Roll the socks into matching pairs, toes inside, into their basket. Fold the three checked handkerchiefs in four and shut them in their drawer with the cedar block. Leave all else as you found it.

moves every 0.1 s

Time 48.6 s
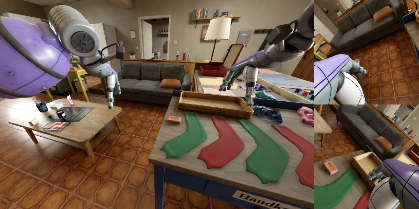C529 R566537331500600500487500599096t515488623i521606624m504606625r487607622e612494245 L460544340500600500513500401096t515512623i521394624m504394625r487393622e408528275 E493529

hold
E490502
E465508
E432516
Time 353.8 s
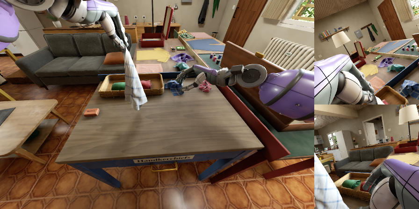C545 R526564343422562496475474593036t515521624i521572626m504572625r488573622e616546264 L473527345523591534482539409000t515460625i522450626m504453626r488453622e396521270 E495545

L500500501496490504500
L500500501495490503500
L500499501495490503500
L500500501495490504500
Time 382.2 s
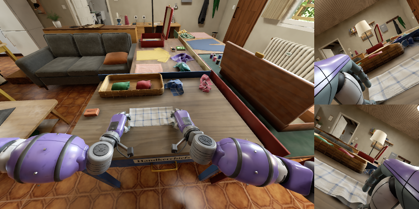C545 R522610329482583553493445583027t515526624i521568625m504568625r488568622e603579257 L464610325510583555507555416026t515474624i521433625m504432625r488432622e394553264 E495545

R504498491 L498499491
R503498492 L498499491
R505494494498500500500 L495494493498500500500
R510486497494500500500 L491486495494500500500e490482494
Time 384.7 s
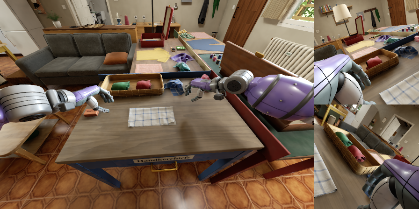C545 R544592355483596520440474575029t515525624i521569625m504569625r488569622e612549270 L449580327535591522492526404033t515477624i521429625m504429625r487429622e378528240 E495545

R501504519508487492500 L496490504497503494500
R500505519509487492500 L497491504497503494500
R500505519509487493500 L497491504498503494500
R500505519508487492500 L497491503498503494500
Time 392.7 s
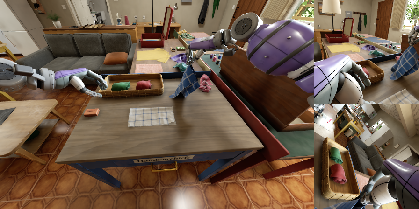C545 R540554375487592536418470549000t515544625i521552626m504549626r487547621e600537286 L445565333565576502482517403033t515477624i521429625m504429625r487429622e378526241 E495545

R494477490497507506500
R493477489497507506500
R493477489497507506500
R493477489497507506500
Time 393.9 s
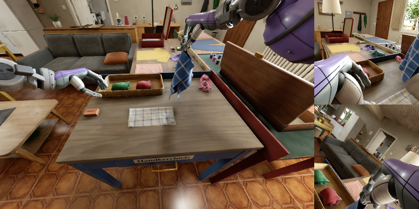C545 R527533360477591533447459574000t515544625i521552626m504548626r487547621e605528282 L445565333565576502482517403033t515477624i521429625m504429625r487429622e378526241 E495545

R484493485499507504500
R484493485499507504500
R484494484498507504500
R485494486498507504500
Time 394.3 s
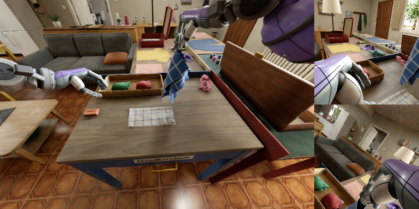C545 R520531353475591534457458580000t515544625i521553626m504548626r487547621e603527283 L445565333565576502482517403033t515477624i521429625m504429625r487429622e378526241 E495545

R491496492
R497498497500501501500
hold
R500500500
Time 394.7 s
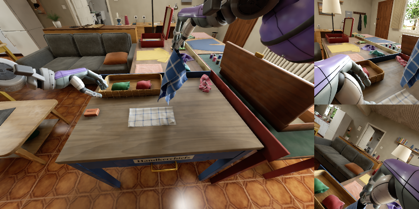C545 R518529351474590534461458582000t515544625i521553626m504548626r487547621e602526284 L445565333565576502482517403033t515477624i521429625m504429625r487429622e378526241 E495545

hold
hold
hold
hold
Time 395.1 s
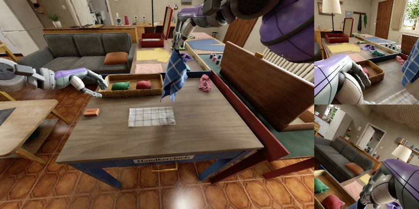C545 R518529351474590534461458582000t515544625i521553626m504548626r487547621e602526284 L445565333565576502482518403033t515477624i521429625m504429625r487429622e378526241 E495545

hold
hold
hold
hold
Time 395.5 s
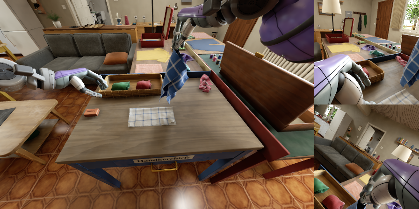C545 R518529351474590534461458582000t515544625i521553626m504548626r487547621e602526284 L445565333565576502482517403033t515477624i521429625m504429625r487429622e378526241 E495545

hold
hold
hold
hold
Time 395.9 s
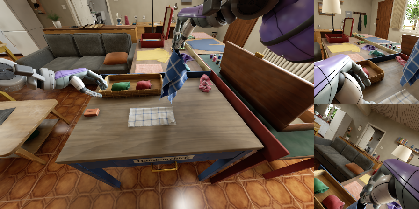C545 R518529351474590534461458582000t515544625i521553626m504548626r487547621e602526284 L445565333565576502482517403033t515477624i521429625m504429625r487429622e378526241 E495545

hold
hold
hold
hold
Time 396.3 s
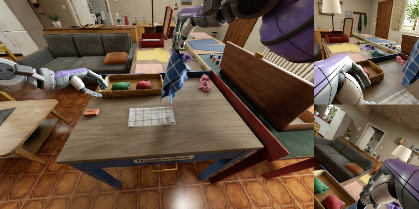C545 R518529351474590534461458582000t515544625i521552626m504548626r487547621e602526284 L445565333565576502482517403033t515477624i521429625m504429625r487429622e378526241 E495545

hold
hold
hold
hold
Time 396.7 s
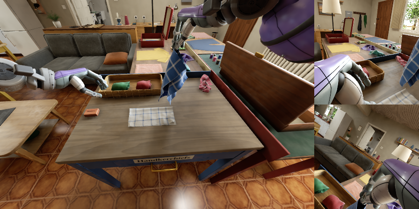C545 R518529351474590534461458582000t515544625i521553626m504548626r487547621e602526284 L445565333565576502482517403033t515477624i521429625m504429625r487429622e378526241 E495545

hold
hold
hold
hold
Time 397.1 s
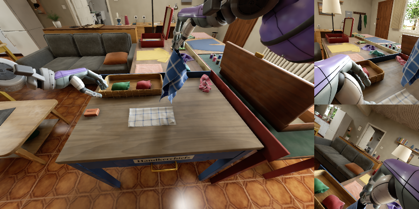C545 R518529351474590534461458582000t515544625i521553626m504548626r487547621e602526284 L445565333565576502482517403033t515477624i521429625m504429625r487429622e378526241 E495545

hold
R498500500500504500500 L505503501502494500500
R496499499500507500500 L510506501504488501500
R495499499500507500500 L511505500505489501500
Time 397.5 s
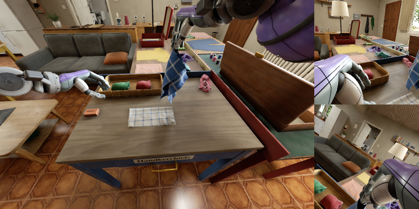C545 R516529351476590536467458584000t515544625i521553626m504548626r487547621e601526285 L448566333564576512493521403033t515477624i521429625m504429625r487429622e378524240 E495545

R497499500500505500500 L510503499504492500500
R497499500500505500500 L509503499503493500500
R497499499500505500500 L510504499503492500500
R496499499500506499500 L511505500504490500500
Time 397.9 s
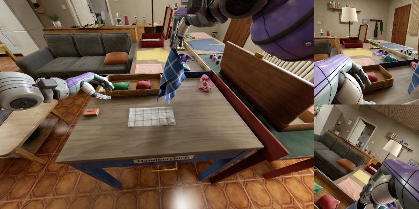C545 R515529351479590538473458587000t515544625i521553626m504548625r487547621e599525287 L452568333562575523504526403033t515477624i521429625m504429625r487429622e378524240 E495545

R495498499500507499500 L511505501505488501500
R495498499500507500500 L511504501506487501500
R495499500500508500500e492491506 L513505501507487500500
R495499500500508500500e490491507 L515505501507486500500
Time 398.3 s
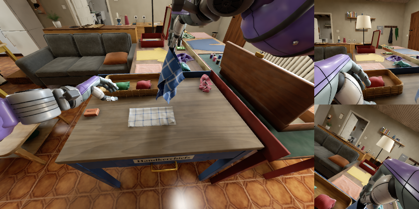C545 R513528350484590540483458589000t515544625i521553626m504548625r487547621e595522290 L457570334555573540522534409033t515477624i521429625m504429625r487429622e379532243 E495545

R495498499500508500500 L515505501506486501500
R495497499500508500500 L515505501506487501500
R495499500500508500500 L515507501506487499500
R496499500500507500500 L515508501505488493500
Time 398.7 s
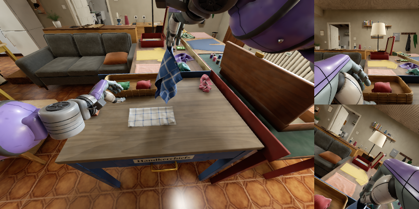C545 R511527350488590541494458590000t515545625i521553626m504548625r487547621e590520293 L463572335546568557540541418033t515477624i521429625m504429625r487429622e384538253 E495545

R496499499500505500500 L515510502503490488500
R497498499500505500500 L516510502503491486500
R497498500500505500500 L516510502503491486500
R497499500500505500500 L516511502503491485500
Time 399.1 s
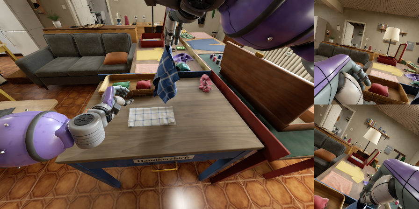C545 R510526350491590542501458591000t515545625i521553626m504548625r487547621e586518295 L470576336550555566558534427033t515477624i521429625m504429625r487429622e390547261 E495545

R497499500500504500500 L516511502503491486500e519522516
R497499500500504500500 L517511502503491486500
R498499500500505500500 L517510502503492486500e522529510
R497500500500505499500 L517511502502492485500e523535505
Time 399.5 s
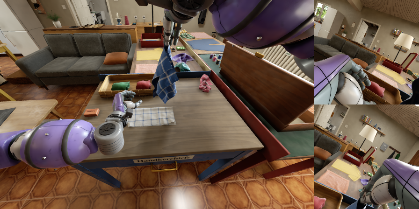C545 R509526350494590543507458590000t515545625i521553626m504548625r487547621e582517296 L478580337552541575573523436033t515477624i521429625m504429625r487429622e399559267 E495545

R496499499500505500500 L516511502502491485500e525537502
R496499499500505500500 L517511502503491485500e528538500
R497499500500504500500 L517510502503491486500e529537497
R498498500500504500500 L517510502503491486500e531536495
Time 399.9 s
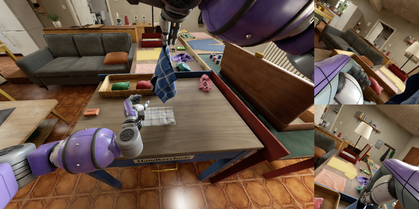C545 R508526350497590543513458590000t515545625i521553626m504548625r487547621e578516297 L485584339549527583585507448033t515477624i521429625m504429625r487429622e410575267 E495545

R498498500500504500500 L515509502503492487500e529530494
R498500500500503500500 L509506501502495492500e518518496
hold
R500500500
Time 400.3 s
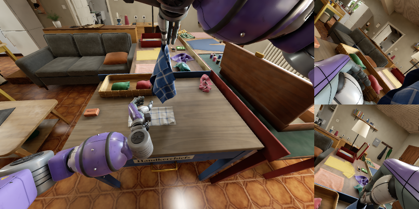C545 R507525350498590543516458589000t515545625i521553626m504548625r487547621e576515298 L488586339546520586588500453033t515477624i521429625m504429625r487429622e418583266 E495545

hold
hold
hold
hold
hold
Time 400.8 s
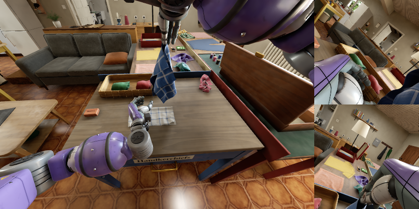C545 R507525350498590543516458589000t515545625i521553626m504548625r487547621e576515298 L488585339546520586588500453033t515477624i521429625m504429625r487429622e418583266 E495545

hold
hold
hold
hold
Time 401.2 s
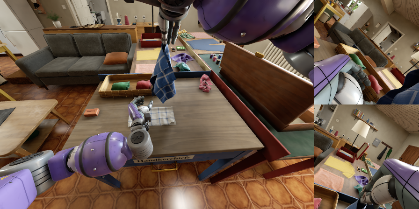C545 R507525350498590543516458589000t515545625i521553626m504548625r487547621e576515298 L488585339546520586588500453033t515477624i521429625m504429625r487429622e418583266 E495545

hold
L503502510500501500500e504504499
L507505521500503500500e509507499
L509507526499504500500e512508499
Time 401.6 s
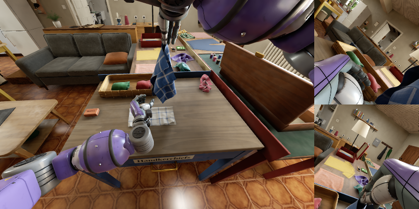C545 R507525350498590543516458589000t515545625i521553626m504548625r487547621e576515298 L490587345549521585587500450033t515477624i521429625m504429625r487429622e420584265 E495545

L509506525499503500500e513508499
L509505521500502500500e516509499
L510505517e518510499
L510504516e520510499
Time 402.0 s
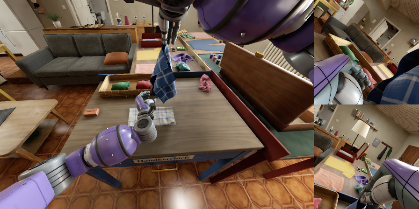C545 R507525350498590543516458589000t515545625i521553626m504548625r487547621e576515298 L494589354551521584586500448033t515477624i521429625m504429625r487429622e427588265 E495545

L510504516e520509499
L506503510e513505499
hold
hold
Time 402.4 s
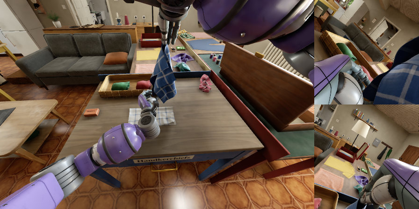C545 R507526350498590543516458589000t515545625i521553626m504548625r487547621e576515298 L496590358551521584586500448033t515477624i521429625m504429625r487429622e432591265 E495545

L500500500
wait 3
Lt500496500i500503500m500503500r500503500
Lt500495500i500505500m500505500r500505500
Lt500495500i500505500r500505500
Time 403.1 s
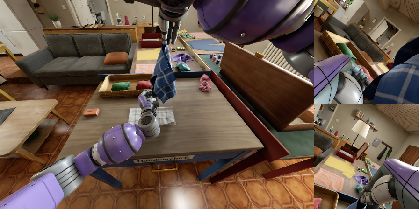C545 R507526350498590543516458589000t515545625i521553626m504548625r487547621e576515298 L496590358551521584586500448028t515474624i521432625m504432625r488431622e432591265 E495545

Lt500495500i500505500m500505500r500505500
Lt500496500i500505500m500505500r500505500
Lt500496500i500505500m500505500r500505500
Lt500496500i500505500m500505500r500505500
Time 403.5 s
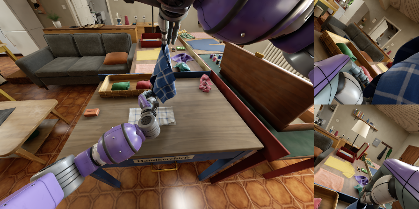C545 R507526350498590543516458589000t515545625i521553626m504548625r487547621e576515298 L496590358551521584586500448016t515469624i521438626m504438625r488437622e432591265 E495545

Lt500496500i500505500m500505500r500505500
Lt500496500i500506500m500505500r500505500
Lt500496500i500506500m500505500r500505500
Lt500496500i500506500m500505500r500505500
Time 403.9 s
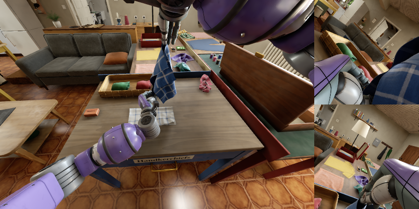C545 R507526350498590543516458589000t515545625i521553626m504548625r487547621e576515298 L496590358551521584586500448005t515465624i521444626m504444625r487443622e432591265 E495545

Lt500496500i500506500m500505500r500505500
Lt500496500m500504500r500504500
Lt500495500i500506499m500505500r500505500
Lt500494500m500505500r500505500
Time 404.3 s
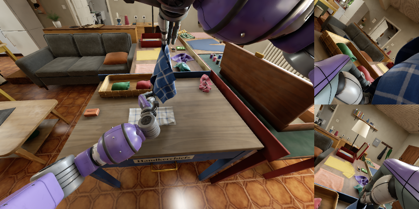C545 R507526350498590543516458589000t515545625i521553626m504548625r487547621e576515298 L496590358551521584586500448000t515462625i521448626m504449625r487449622e432591265 E495545

Lt500493499
Lt501492497i499505498m500501499r500503500
Lt502485495i499509497m501503498
Lt502479492i498513495m501505497
Lt503477492
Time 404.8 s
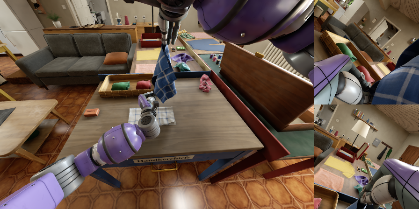C545 R507526350498590543516458589000t515545625i521553626m504548625r487547621e576515298 L496590358551521584586500448000t514461625i521450625m504452625r487453622e432591265 E495545

hold
Lt503478492
hold
hold
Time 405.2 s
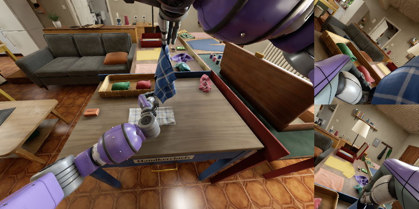C545 R507526350498590543516458589000t515545625i521553626m504548625r487547621e576515298 L496590358551521584586500448000t514461625i520450626m504452625r487453622e432591265 E495545

hold
hold
hold
hold
hold
